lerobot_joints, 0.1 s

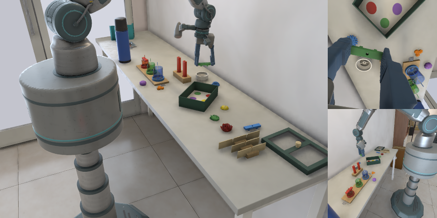R joints -18 56 85 5 44 -56, 607 203 143, -9 3 -100, -94 32 10, 62. Torso joints 377. Base. Camera 35 -1042 685, 25 82 -51, 95 -31 -4
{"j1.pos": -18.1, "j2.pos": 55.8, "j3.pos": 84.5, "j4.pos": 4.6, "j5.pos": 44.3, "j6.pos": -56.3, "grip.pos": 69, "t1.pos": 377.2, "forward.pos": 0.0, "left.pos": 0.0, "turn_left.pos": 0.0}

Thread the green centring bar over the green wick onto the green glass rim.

{"j1.pos": -22.1, "j2.pos": 53.7, "j3.pos": 87.8, "j4.pos": 6.6, "j5.pos": 41.9, "j6.pos": -44.5, "grip.pos": 63, "t1.pos": 377.2, "forward.pos": 0.0, "left.pos": -0.1, "turn_left.pos": 0.0}
